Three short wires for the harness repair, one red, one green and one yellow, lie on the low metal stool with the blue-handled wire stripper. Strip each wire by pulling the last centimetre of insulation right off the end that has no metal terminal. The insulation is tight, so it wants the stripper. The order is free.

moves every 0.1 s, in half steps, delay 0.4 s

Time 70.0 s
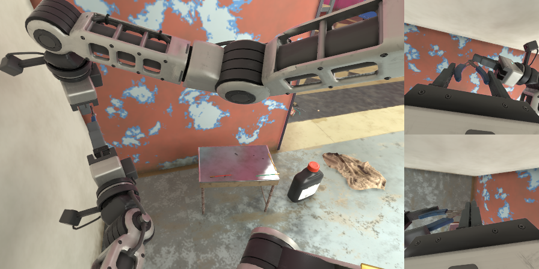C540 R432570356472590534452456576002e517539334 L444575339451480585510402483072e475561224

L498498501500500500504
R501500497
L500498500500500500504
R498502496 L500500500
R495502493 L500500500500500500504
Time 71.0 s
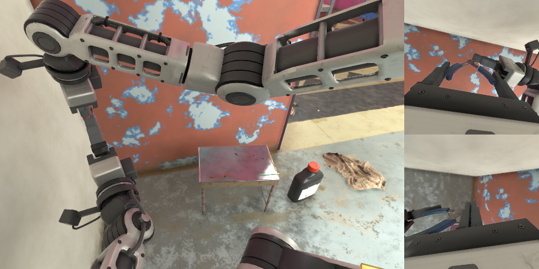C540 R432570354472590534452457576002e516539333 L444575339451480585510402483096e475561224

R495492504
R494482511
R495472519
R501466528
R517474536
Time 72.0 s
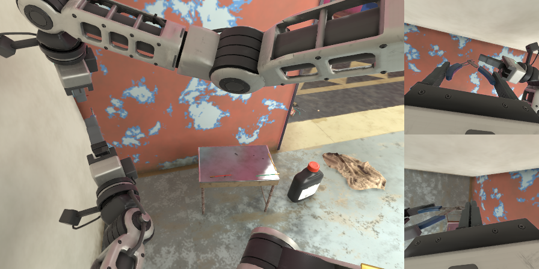C540 R433563361472590534452457576002e517535337 L444575339451480585510402483096e475561224

R601570523497476486500
R600572522497474486500
R600572522496474484500
R601572523496474484500
R602572523497474486500
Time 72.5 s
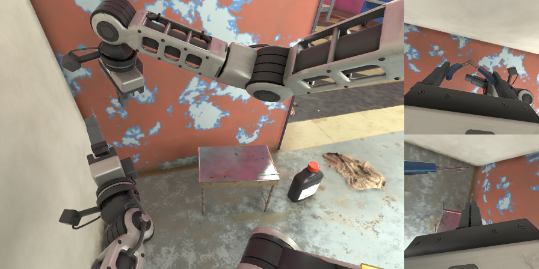C540 R456576369476593529436463568002e537547347 L444575339451480585510402483096e475561224

R602572523497474486500
R600570522497474486500
R600570522495474489500
R600572522495474489500
R601572523495474489500
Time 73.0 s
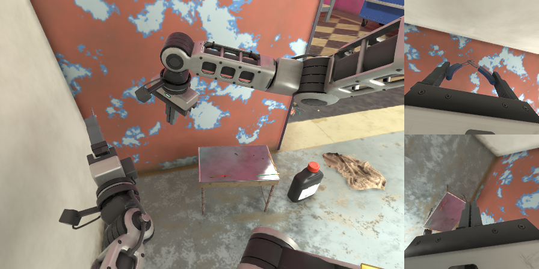C540 R483596375483596521418474550002e563552353 L444575339451480585510402483096e475561224

R602570523495474489500
R602570523494474490500
R602570521494474490500
R600572522494474490500
R601570523494474490500
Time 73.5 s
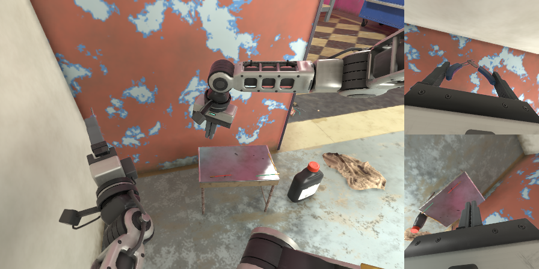C540 R510615381489598514406485529002e585548355 L444575339451480585510402483096e475561224

R602570523494474490500
R600570522492472492500
R595570519492474492500
R576566516495478493500
R555562512496484495500
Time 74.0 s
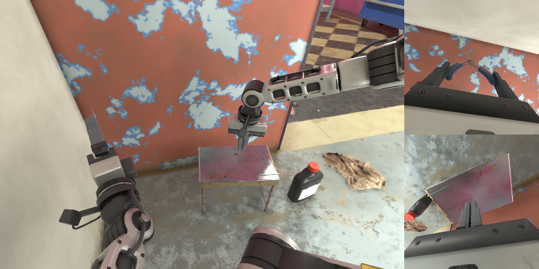C540 R534632386495600506401494509002e594544355 L444575339451480585510402483096e475561224

R530550505
R510536502500496500500
R501522502
R500512500
hold
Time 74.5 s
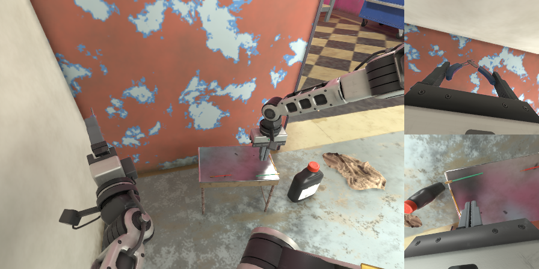C540 R555651390500600499401500490002e594549351 L444575339451480585510402483096e475561224

R500500500500500500512
hold
hold
hold
hold
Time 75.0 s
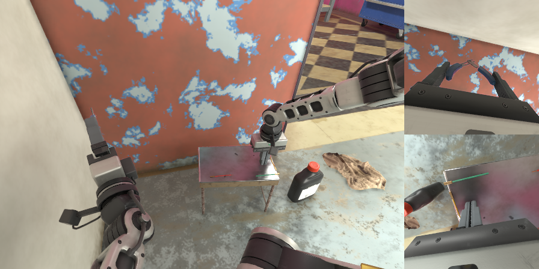C540 R555654391500600500401500488007e591551350 L444575339451480585510402483096e475561224

hold
R500492500
R500484500500500500506
R507474506
R516472513
R529476523
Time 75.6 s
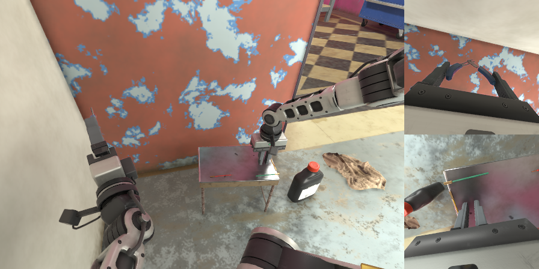C540 R555653391500600500401500489014e592551350 L444575339451480585510402483096e475561224

R535486527
R531494524
R523498519
R513500510
hold
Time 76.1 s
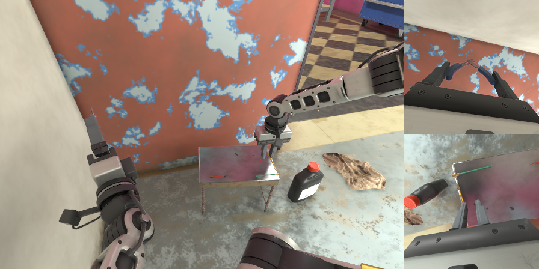C540 R560647395500600500401500489020e596546352 L444575339451480585510402483096e475561224

hold
hold
R500510500500500500491
R501520502
R501528502
R500530500
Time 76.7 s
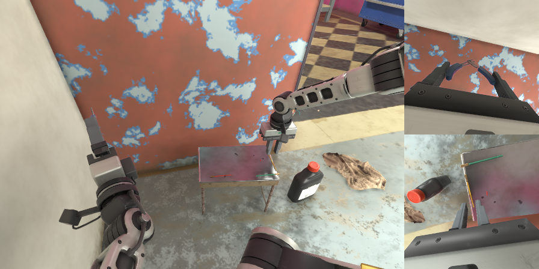C540 R564647397500600500401500489020e596546352 L444575339451480585510402483096e475561224

R500524500
R501514502
hold
hold
R500502500502500499489
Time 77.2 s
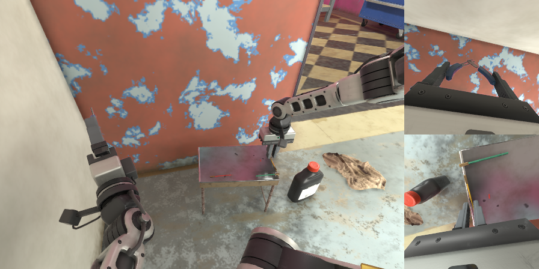C540 R564654398500600500401499489011e591551351 L444575339451480585510402483096e475561224

hold
hold
hold
hold
hold
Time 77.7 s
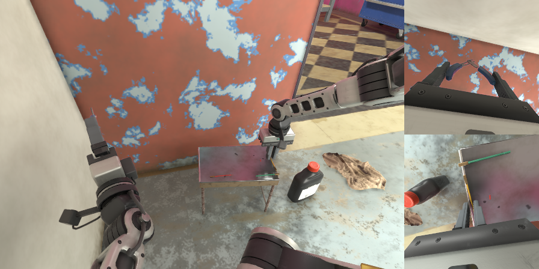C540 R564654398500600500401500488011e591551350 L444575339451480585510402483096e475561224

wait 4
R500492500
R500480500500502500500
R490462498500512500500
R475450493501526502500
R453442487502550506500
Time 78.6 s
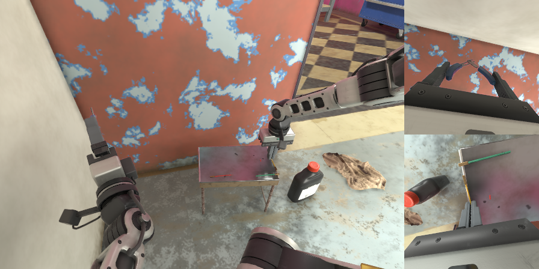C540 R564654398500600500401500488002e591551350 L444575339451480585510402483096e475561224

R434442482503570507500
R420442479503582507500
R415442477504590509500
R413442478503592512500
R415444477501592513500
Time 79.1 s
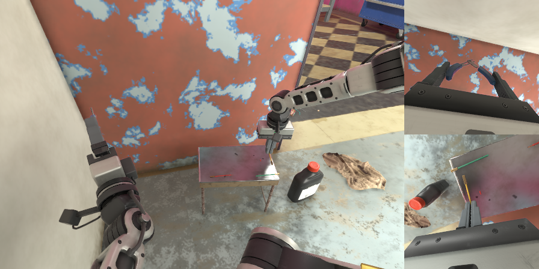C540 R557642396498600502401497515002e598543353 L444575339451480585510402483096e475561224

R415444477501592513500
R415442477500592515500
R415442477499590518500
R415444477497590519500
R415444477497590519500
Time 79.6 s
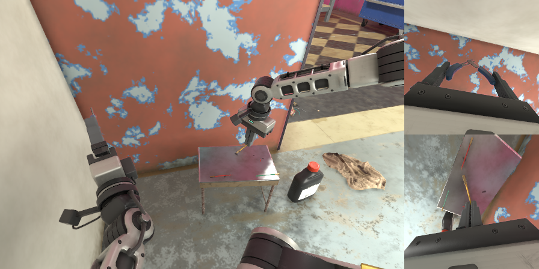C540 R534627389493599509444488582002e596544354 L444575339451480585510402483096e475561224

R415442477495590519500
R415442477494590522500
R415444477494590522500
R415444477492588523500
R414442475491588525500
